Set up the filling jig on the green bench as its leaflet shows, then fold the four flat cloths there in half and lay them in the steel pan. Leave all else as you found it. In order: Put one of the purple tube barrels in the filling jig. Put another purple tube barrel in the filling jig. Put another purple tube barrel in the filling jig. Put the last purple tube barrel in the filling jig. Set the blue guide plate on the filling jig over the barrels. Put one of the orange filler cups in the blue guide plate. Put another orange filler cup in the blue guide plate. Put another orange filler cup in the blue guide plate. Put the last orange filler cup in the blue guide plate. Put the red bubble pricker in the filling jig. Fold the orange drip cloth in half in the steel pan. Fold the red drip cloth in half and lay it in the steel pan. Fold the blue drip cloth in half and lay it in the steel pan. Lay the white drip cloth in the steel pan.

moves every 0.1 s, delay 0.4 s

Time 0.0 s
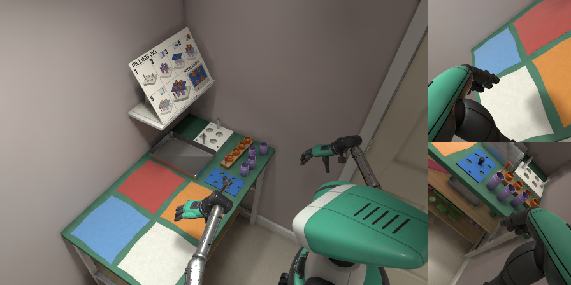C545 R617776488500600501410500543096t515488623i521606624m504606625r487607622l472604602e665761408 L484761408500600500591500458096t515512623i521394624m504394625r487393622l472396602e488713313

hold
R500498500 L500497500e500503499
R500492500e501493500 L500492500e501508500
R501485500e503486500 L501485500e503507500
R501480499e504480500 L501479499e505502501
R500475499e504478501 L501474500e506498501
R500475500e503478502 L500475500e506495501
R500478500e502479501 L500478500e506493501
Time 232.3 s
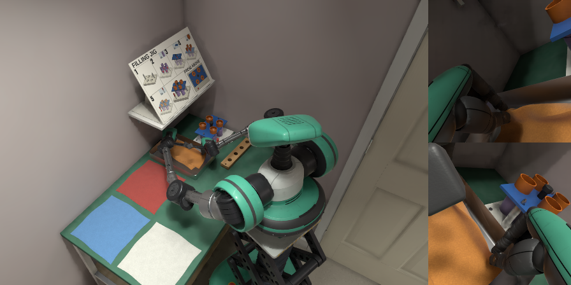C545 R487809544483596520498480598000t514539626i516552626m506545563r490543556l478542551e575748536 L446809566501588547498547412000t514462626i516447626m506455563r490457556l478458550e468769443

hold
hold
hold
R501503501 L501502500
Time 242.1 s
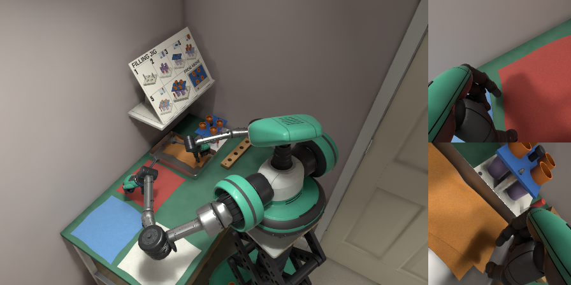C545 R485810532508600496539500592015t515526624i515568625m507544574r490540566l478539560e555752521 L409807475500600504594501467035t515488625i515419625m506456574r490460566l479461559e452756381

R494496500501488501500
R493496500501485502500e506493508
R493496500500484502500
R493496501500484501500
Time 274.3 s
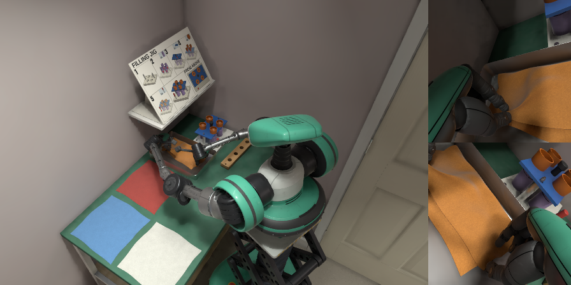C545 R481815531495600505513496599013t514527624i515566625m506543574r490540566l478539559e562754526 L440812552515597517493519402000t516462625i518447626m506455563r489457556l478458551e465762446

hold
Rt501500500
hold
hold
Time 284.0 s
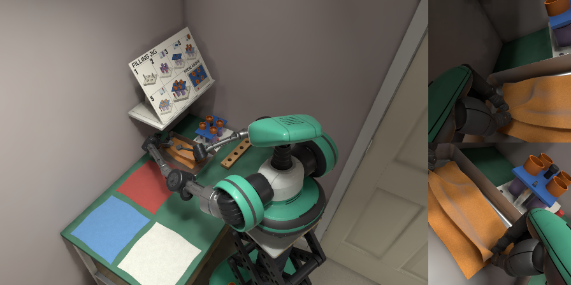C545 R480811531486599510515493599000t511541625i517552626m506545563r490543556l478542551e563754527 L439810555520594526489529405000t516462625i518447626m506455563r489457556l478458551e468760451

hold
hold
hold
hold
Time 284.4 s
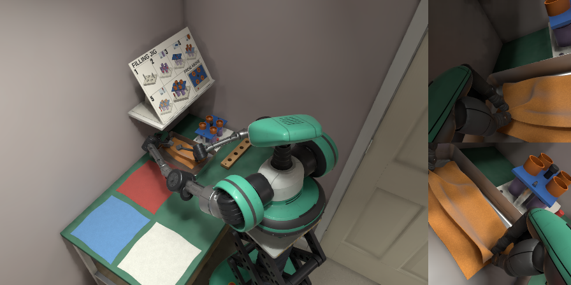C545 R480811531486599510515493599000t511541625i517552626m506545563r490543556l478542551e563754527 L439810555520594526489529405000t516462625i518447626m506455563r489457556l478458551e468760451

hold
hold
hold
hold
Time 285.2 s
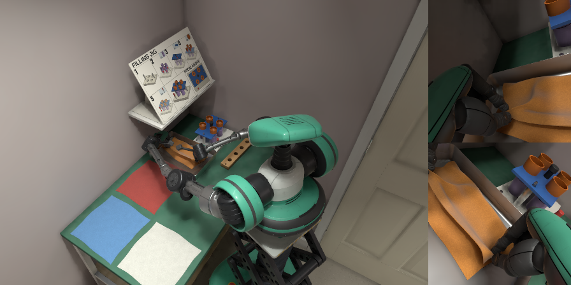C545 R480811531486599510515493599000t511541624i517552626m506545563r490543556l478542551e563754527 L439810555520594526489529405000t516462625i518447626m506455563r489457556l478458551e468760451

hold
hold
hold
hold
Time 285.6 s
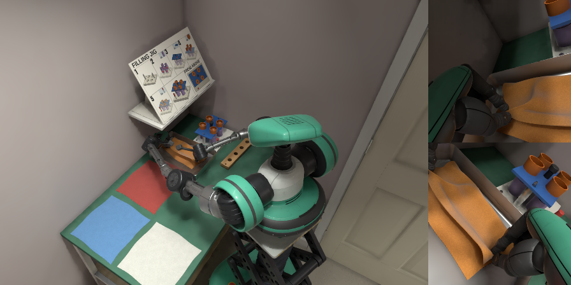C545 R480811531486599510515493599000t510541624i517552626m506545563r490543556l478542551e563754527 L439810555520594526489529405000t516462625i518447626m506455563r489457556l478458551e468760451

hold
hold
hold
hold
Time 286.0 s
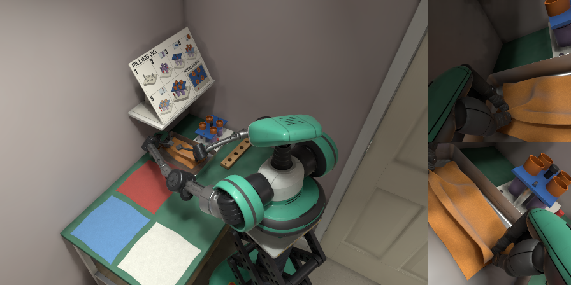C545 R480811531486599510515493599000t510541624i517552626m506545563r490543556l478542551e563754527 L439810555520594526489529405000t516462625i518447626m506455563r489457556l478458551e468760451

hold
hold
hold
hold
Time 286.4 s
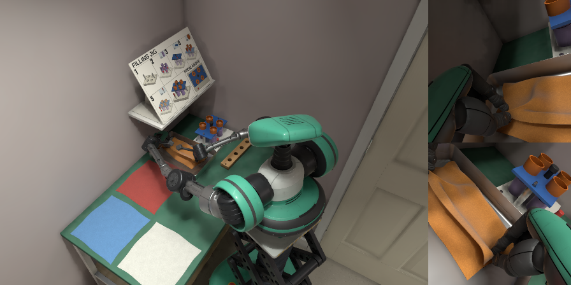C545 R480811531486599510515493599000t510541624i517552626m506545563r490543556l478542551e563754527 L439810555520594526489529405000t516462625i518447626m506455563r489457556l478458551e468760451

hold
hold
hold
hold
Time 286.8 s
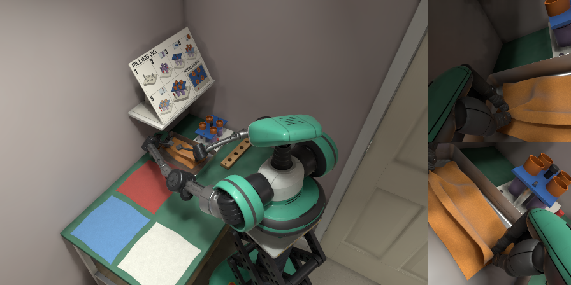C545 R480811531486599510515493599000t510541624i517551626m506545563r490543556l478542551e563754527 L439810555520594526489529405000t516462625i518447626m506455563r489457556l478458551e468760451

hold
hold
hold
hold
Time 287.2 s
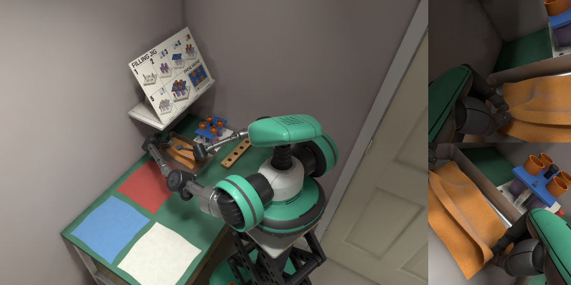C545 R480811531486599510515493599000t510541624i517551626m506545563r490543556l478542551e563754527 L439810555520594526489529405000t515462625i518447626m506455563r489457556l478458551e468760451

hold
hold
hold
hold
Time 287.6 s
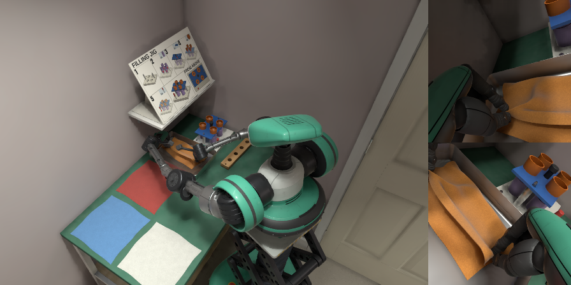C545 R480811531486599510515493599000t510541624i517551626m506545563r490543556l478542551e563754527 L439810555520594526489529405000t515462625i518447626m506455563r489457556l478458551e468760451

R499501499 L500500500
R498502498499501500500 L499502500499500500500
R497503497 L499503500498500501500
R496504497500501500500 L499504500498500502500
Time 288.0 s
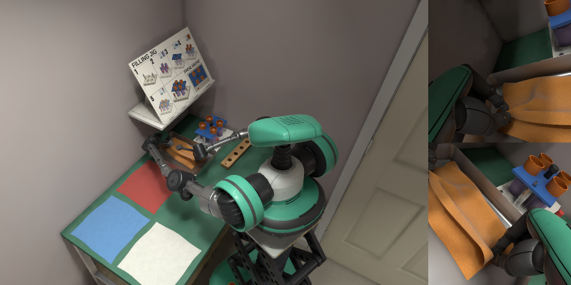C545 R480811531486599510515493599000t510541624i517551626m506545563r490543556l478542551e563754527 L439810555520594526489529405000t515462625i518447626m506455563r489457556l478458551e468760451

R495505496500501500500 L499505501498500502500
R495505496499501500500e494499496 L498504501498500502500
R495504497 L498504501e512482518
R496504497500501501500 L500505499498501501500e517476522
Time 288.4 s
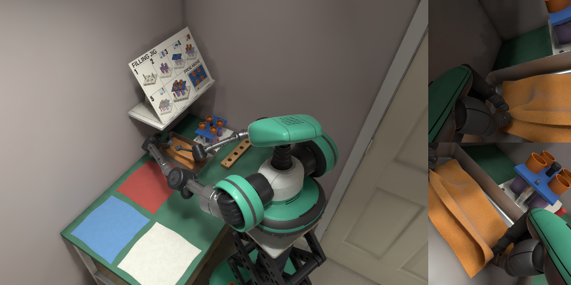C545 R479812530486599509516494598000t509541624i517551626m506545563r490543556l478542551e562754526 L439811555519595525489527404000t515462625i518447626m506455563r489457556l478458551e469758452

R497504497 Le512483514
R498503497500501500500 L501501499499500501500e504495505
hold
hold
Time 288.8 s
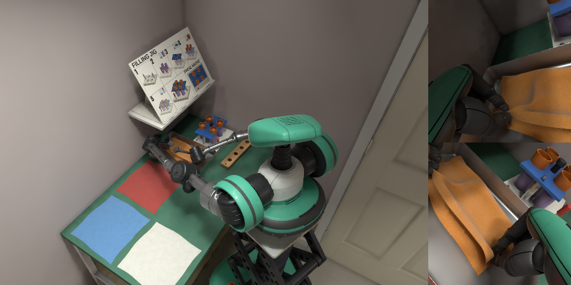C545 R476814529486599508518494598000t509541624i517551625m506545563r490543556l478542551e559755524 L438814555518596522488525404000t515462625i518447626m506455563r489457556l478458551e472754457

hold
hold
hold
hold
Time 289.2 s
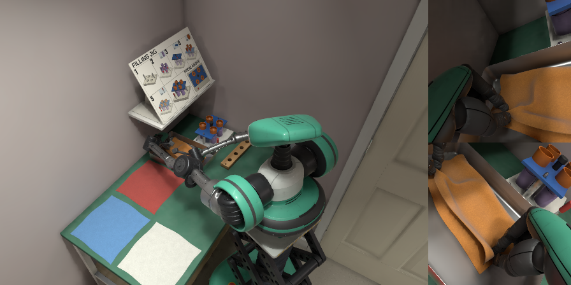C545 R475815528486599509519494598000t509541624i517551625m506545563r490543556l478542551e558755522 L438814555517596521488523404000t515462625i518447626m506455563r489457556l478458551e475750461

R500499500
R500498500t506504499i500497499m500500502r500499502l500499501 L500498500t501490496i500510496m500501503r500501502l500501501
R500498500t506493500i499509501m500498507r500499504l500499503 L500498500501500500500t500503499i497493500m500501506r500502506l501502506
R500498500t506485500i498518501m500499507r500496507l501497506 L500498500t500512499i497483500m500503508r500502509l501502505
R500498500t506485500i498518500m500500506r500498508l501498507 L500498500501500500500t500514500i498483499m500501508l501501507
R500498500t501489500i499512499m500500505 Lt500511500i499489499m500501504r500500504
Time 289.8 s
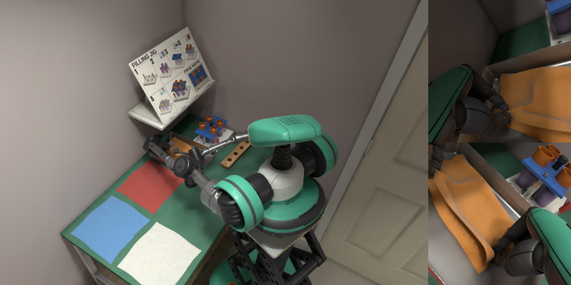C545 R475815528486599509519494598000t509541624i517551625m506545563r490543556l478542551e558755522 L438814555517596521488523403000t515462625i518447626m506455563r489457556l478458551e475750461

Rt500496500i500504499 Lt500504500m500500502r500500502l500501502
Rm500500502 Lm500499502l500500501
Rm500500501r500500501
hold
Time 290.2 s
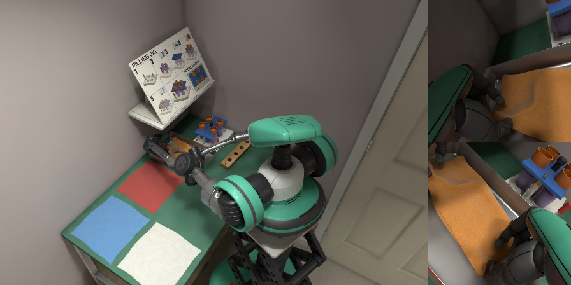C545 R475815528486599509519494598014t515527624i515567626m506544571r490540564l479539558e558755523 L438813555517596522488525404013t515473624i515432625m506458572r490460564l479461558e476748462

hold
hold
hold
L501499500
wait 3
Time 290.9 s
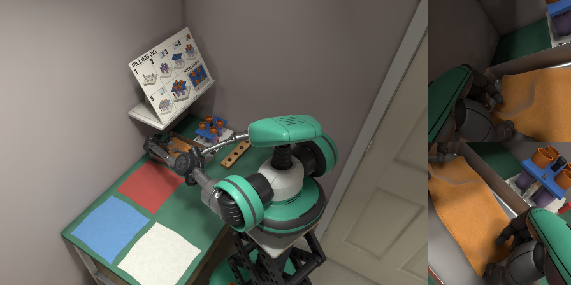C545 R475814528486599509519494598016t515525624i515569625m507543574r490540566l479539559e558755523 L438813555517596522488525404016t515475624i515431625m506457574r490460566l478461559e476748462

R500497499
R501494499500499500500
hold
hold
hold
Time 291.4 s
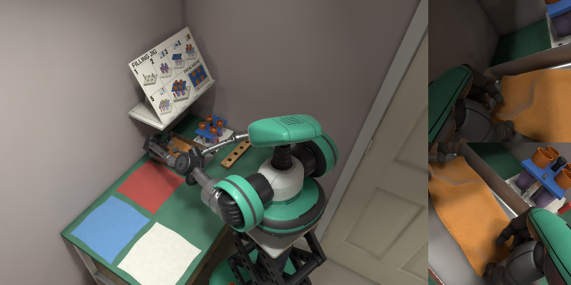C545 R475815528486599509519494598016t515525624i515569625m507543574r490540566l479539559e558755523 L438813555517596522488525404016t515475624i515431625m506457574r490460566l478461559e476747462

R500494499500499502500
R502488499500497504500
R504485499500495504500
R506486499501494504500
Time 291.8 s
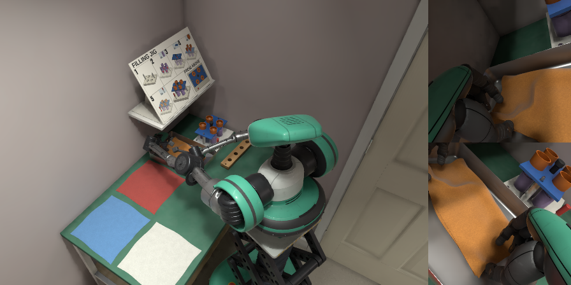C545 R476813528486599508518494598016t515525624i515569625m507543574r490540566l479539559e558754523 L438813555517596522488525404016t515475624i515431625m506457574r490460566l478461559e476747462

R507488499501492504500
R507491499500491503500
R506493499500491502500
R504495499500493501500
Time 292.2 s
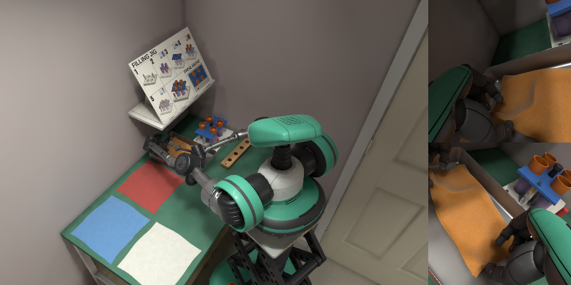C545 R476809527481598508514495599016t515525624i515569625m507543574r490540566l479539559e561753526 L438813555517596522488525404016t515475624i515431625m506457574r490460566l478461559e476747462

R502497499
hold
hold
hold
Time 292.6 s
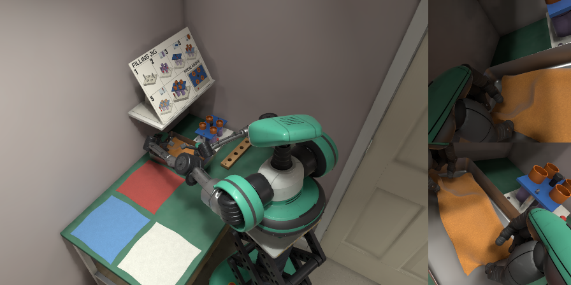C545 R479805527476597506502495600016t515525624i515569625m507543574r490540566l479539559e568752532 L438813555517596522488525404016t515475624i515431625m506457574r490460566l478461559e476747462

hold
L499499500501500499500
L498498501
L497498502502499499500e491514489
L496497502e489515487
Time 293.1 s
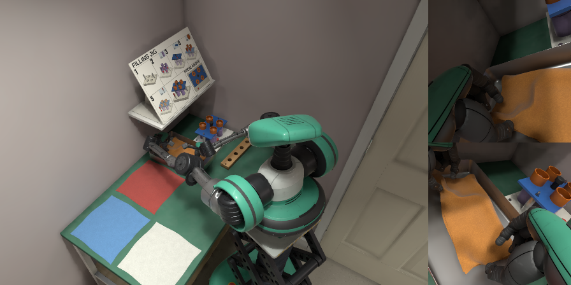C545 R479804527475597505499495600016t515525624i515569625m507543574r490540566l479539559e569751532 L438813555517596522488525404016t515475624i515431625m506457574r490460566l478461559e476747462

Re500497501 L497496500503499500500e487519482
L499494499504498500500
L499492497504498499500
L502495494503499499500
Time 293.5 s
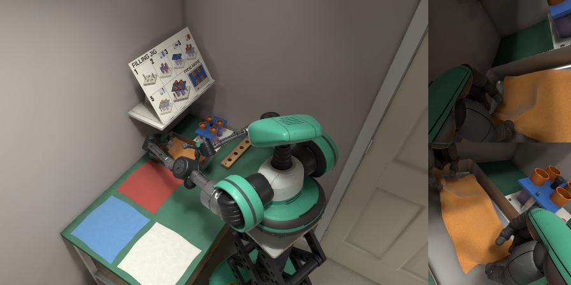C545 R479804527475597505499495600016t515525624i515569625m507543574r490540566l479539559e569751532 L437813556518595524488526404016t515475624i515431625m506457574r490460566l478461559e474751459

L503493494503499500500
L505494494502500500500
L504495495502500500500
L502497497
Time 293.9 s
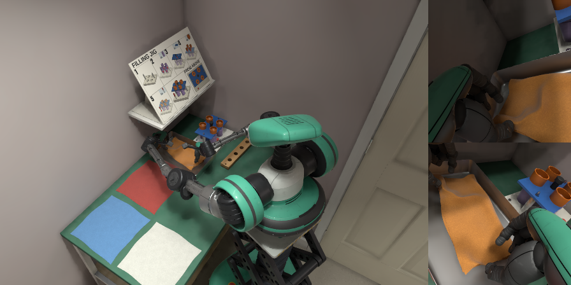C545 R479804527475597505499495600016t515525624i515569625m507543574r490540566l479539559e569750533 L437810555517594529491530405016t515475624i515431625m506457574r490460566l478461559e468759451

hold
hold
hold
hold
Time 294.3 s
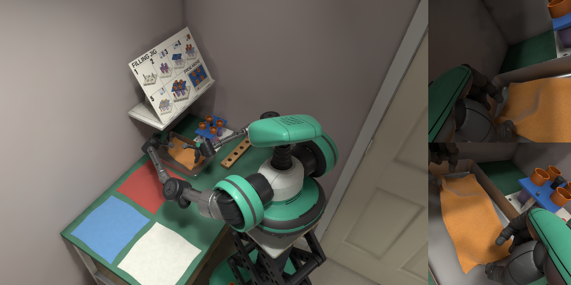C545 R479804527475597505499495600016t515525624i515569625m507543574r490540566l479539559e569751532 L438808553517593532491534406016t515475624i515431625m506457574r490460566l478461559e465765443

hold
L500499500
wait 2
Rt500499500 Lt500502500i500499500
R500500500500499500500t500493500i500506500 L499498498501500500500t500507500i500493500
R500499501500498500500t500488500i500512500 L498496495502499500500t500513500i500488500
R499499501500498500500t500484500i500516500 L496495491503498499500t500511500
R499499501500497499500t500482500i500517500 L495494487503498499500
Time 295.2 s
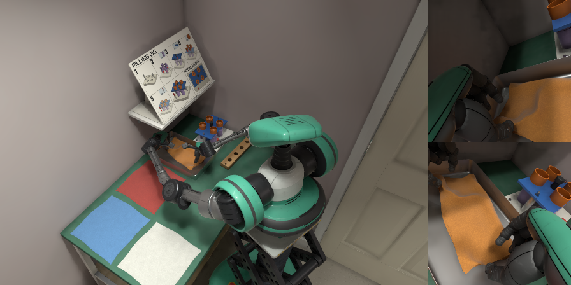C545 R479804527475597505499495600016t515525624i515569625m507543574r490540566l479539559e569751532 L438808553517593532491534406016t515475624i515431625m506457574r490460566l478461559e464765442

R498499502500496498500t500482500i500517500 L492493484503497500500
R498499502500495498500t500485500i500514500 L490493481503496500500
R497500503501493499500 L488493477502494499500
R496500504501493498500 L486494473501492499500
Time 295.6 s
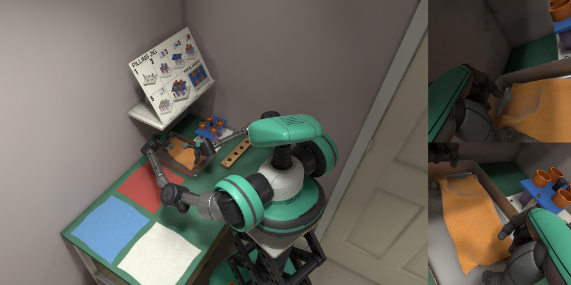C545 R479804527476597504496495600037t515512625i515583625m507543574r490540566l479539559e570750533 L437806550517592536493537407034t515487624i515419625m506457574r490460566l478461559e463767438

R495500505500493498500 L485495471500492500500
R495500505500492498500 L484496470500491500500
R495500506501492497500 L484496471499490499500
R494500505501492497500 L486497472498489499500
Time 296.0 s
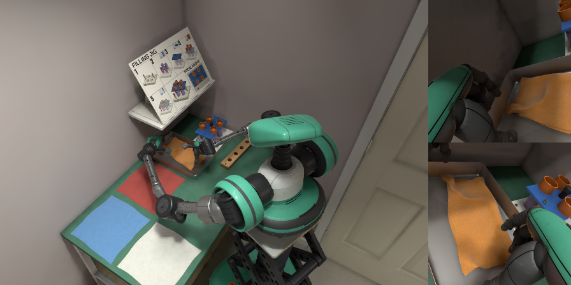C545 R478804528478598503487494599063t515494625i515600625m507543574r490540566l479539559e570750533 L432803542513591540500540409035t515488624i515419625m506457574r490460566l478461559e459770427

R494500505501492498500 L489499473496488499500
R494500506501492498500 L491501475494486499500
R493501507500492498500 L493500476494485500500
R492501507500492498500e498495500 L493500477494485500500
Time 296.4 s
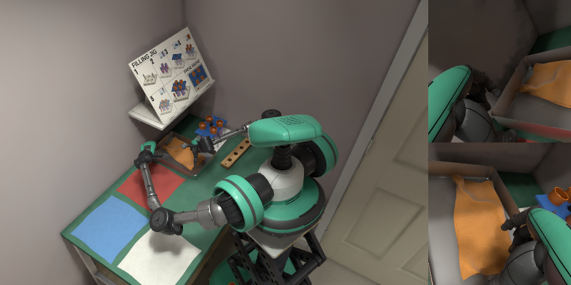C545 R475804531482598501476494597063t515494625i515600625m507543574r490540566l479539559e570748534 L425801529508591541514540409035t515488624i515419625m506457574r490460566l478461559e456771411

R492501506501492498500 L493501477493485499500
R492502507501492498500 L492501477493485499500
R492502508501492498500 L492501477493485499500
R491501507501492498500 L493500477494485499500
